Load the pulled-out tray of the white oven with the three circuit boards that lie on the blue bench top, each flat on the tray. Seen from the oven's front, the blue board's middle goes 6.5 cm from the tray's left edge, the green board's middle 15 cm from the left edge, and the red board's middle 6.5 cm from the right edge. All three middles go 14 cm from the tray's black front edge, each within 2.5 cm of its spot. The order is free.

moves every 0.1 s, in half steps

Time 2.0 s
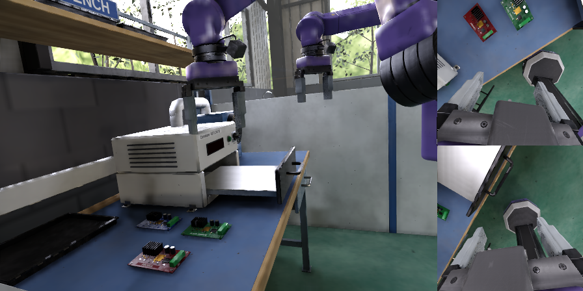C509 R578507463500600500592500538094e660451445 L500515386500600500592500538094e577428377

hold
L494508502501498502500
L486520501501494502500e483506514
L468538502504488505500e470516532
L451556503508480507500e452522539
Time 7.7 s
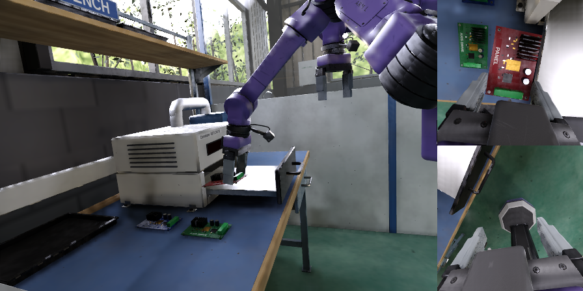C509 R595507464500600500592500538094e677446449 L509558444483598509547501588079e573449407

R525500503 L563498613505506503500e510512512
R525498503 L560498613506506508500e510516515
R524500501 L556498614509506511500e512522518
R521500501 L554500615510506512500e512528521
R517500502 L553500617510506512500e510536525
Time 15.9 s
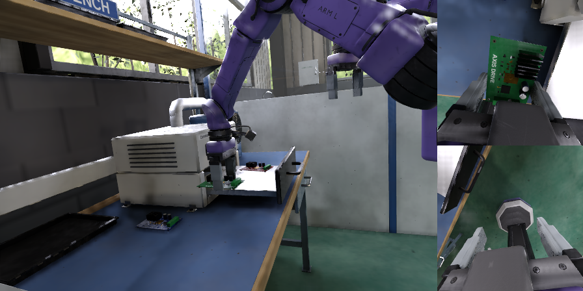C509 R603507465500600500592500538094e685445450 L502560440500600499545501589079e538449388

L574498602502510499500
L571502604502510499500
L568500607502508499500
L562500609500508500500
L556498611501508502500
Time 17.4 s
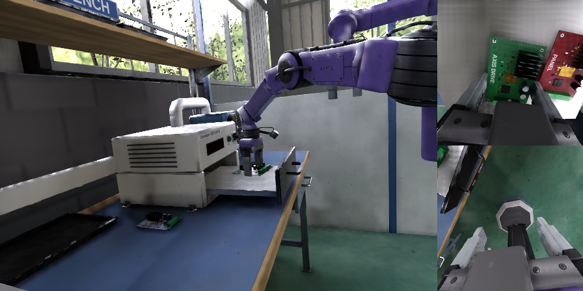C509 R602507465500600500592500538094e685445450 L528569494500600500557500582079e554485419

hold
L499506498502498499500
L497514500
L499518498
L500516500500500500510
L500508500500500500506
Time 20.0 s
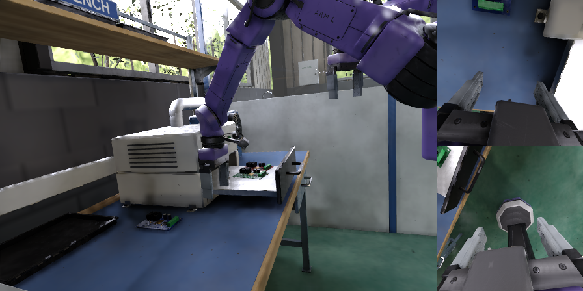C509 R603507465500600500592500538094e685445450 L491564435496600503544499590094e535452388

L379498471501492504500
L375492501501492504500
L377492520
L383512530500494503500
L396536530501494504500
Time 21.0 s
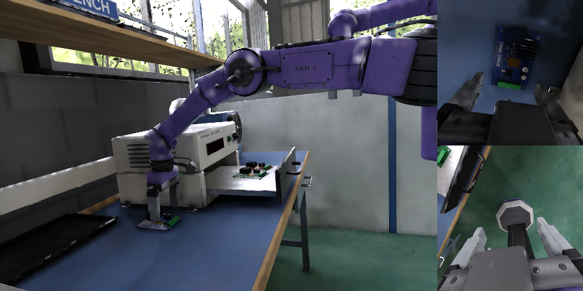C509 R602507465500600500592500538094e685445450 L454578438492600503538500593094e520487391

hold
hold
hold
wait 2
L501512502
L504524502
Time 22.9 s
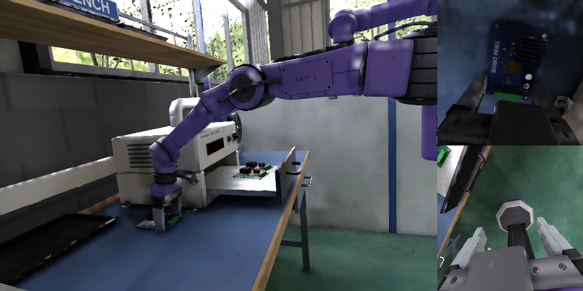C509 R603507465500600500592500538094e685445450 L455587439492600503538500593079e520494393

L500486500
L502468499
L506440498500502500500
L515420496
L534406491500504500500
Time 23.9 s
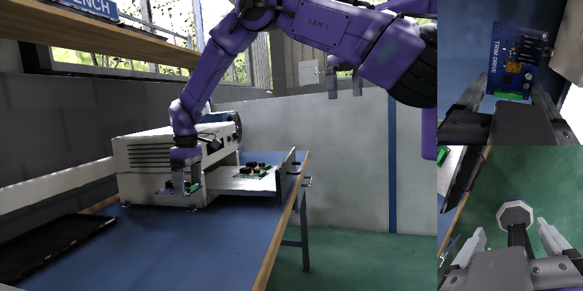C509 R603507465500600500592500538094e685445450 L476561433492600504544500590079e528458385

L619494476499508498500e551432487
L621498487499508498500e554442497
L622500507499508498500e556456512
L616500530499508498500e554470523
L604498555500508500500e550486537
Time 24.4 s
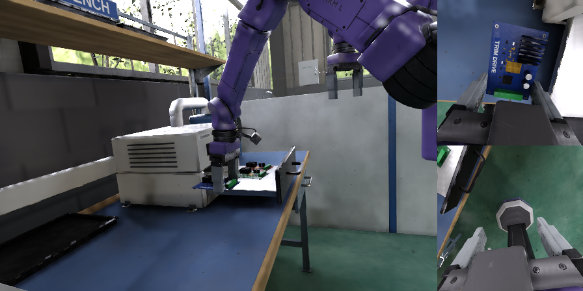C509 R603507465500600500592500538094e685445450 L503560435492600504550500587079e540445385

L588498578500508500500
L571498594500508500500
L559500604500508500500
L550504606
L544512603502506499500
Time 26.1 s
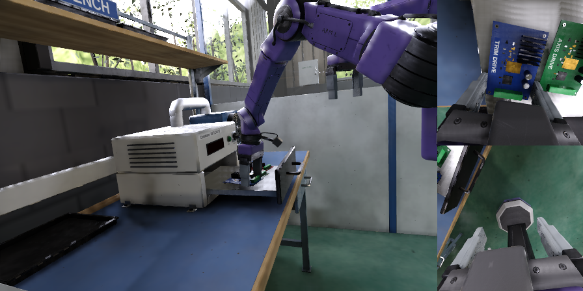C509 R603507465500600500592500538094e685445450 L522569468493600505556500583079e551459408

L499516498500502503510
L499510498500502503506
L500500500500500500500
L502488499
L500470500
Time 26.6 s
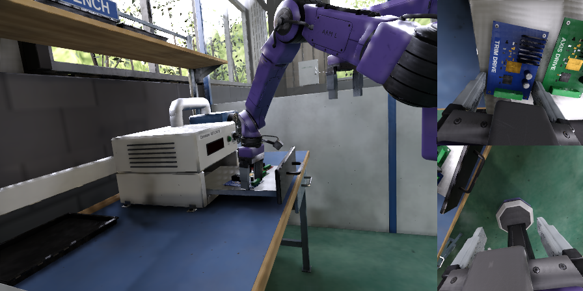C509 R603507465500600500592500538094e685445450 L522571468492600505557500582085e551460408

L500444500
L503424497
L512406496
L521402491500500500509
L527412489
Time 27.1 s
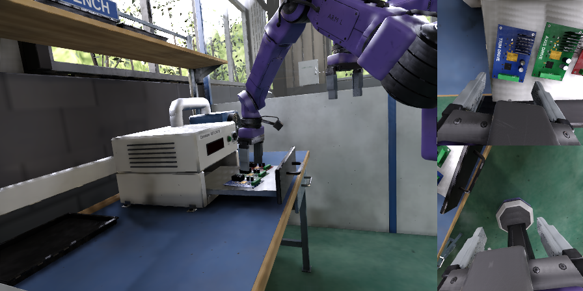C509 R603507465500600500592500538094e685445450 L524556468492600505557500582085e555450402

L528428487
L525448490
L519466492
L512484496
L504494499
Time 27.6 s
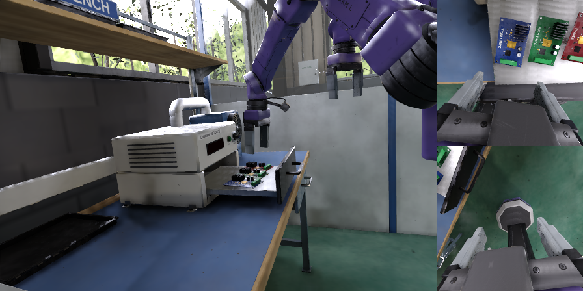C509 R603507465500600500592500538094e685445450 L529542465492600505557500582094e559442396

L500498500
hold
hold
hold
hold
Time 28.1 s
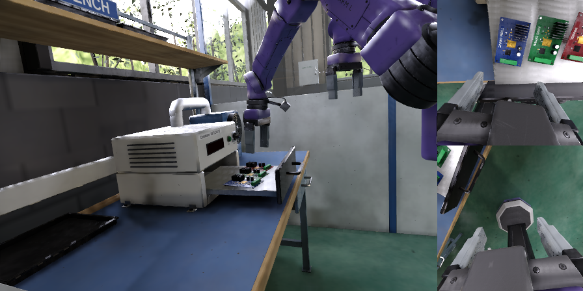C509 R603507465500600500592500538094e685445450 L529542465492600505557500582094e559442396

hold
hold
hold
hold
hold
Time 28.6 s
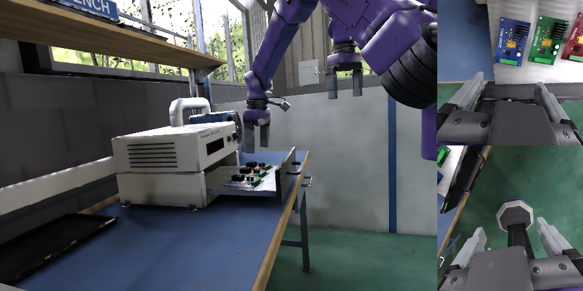C509 R603507465500600500592500538094e685445450 L529542465492600505557500582094e559442396

done
